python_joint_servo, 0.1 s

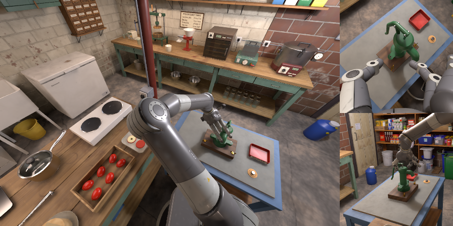R joints -66 56 -72 114 26 44 121, 591 -29 1090, 20 -47 -86, -89 -45 5, 69, tips 0 -47 176, 30 124 157, 0 45 178, -30 122 159. Torso joints 901. Base. Camera 17 174 1770, 66 14 -74, 21 -98 0
arm.servo_j([-1.149, 0.973, -1.257, 1.996, 0.450, 0.776, 2.116])
arm.gripper.move(0.069)
arm.move_thumb(0.000, -0.047, 0.176)
arm.move_index(0.030, 0.124, 0.157)
arm.move_middle(0.000, 0.045, 0.178)
arm.move_ring(-0.030, 0.122, 0.159)
torso.move(0.901)
base.move(0.000, 0.000, 0.000)

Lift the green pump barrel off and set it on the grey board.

arm.servo_j([-1.102, 0.805, -1.252, 2.065, 0.480, 0.644, 1.869])
arm.gripper.move(0.070)
arm.move_middle(0.000, 0.046, 0.178)
arm.move_ring(-0.030, 0.125, 0.156)
torso.move(0.903)
